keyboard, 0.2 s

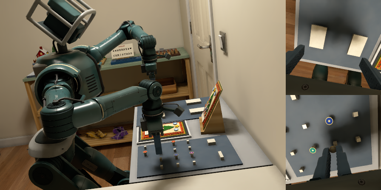R -21 491 946, 0 100 1, 0 1 -100, 13. L -10 412 1408, -1 100 0, 0 0 -100, 110. Base. Camera 535, -4 30 95, 99 15 0

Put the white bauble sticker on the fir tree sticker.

R> w47 x4
